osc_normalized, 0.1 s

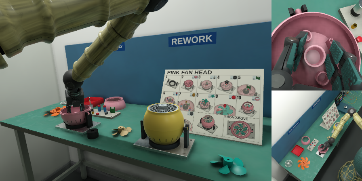R 657 146 86, 33 50 -80, 83 -55 -1, 47. Base. Camera 84 -605 366, 82 53 -21, 53 -85 -7

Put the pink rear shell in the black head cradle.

[0.000, 0.000, 0.000, 0.000, 0.000, 0.000, 0.12, 0.000, 0.000, 0.000]
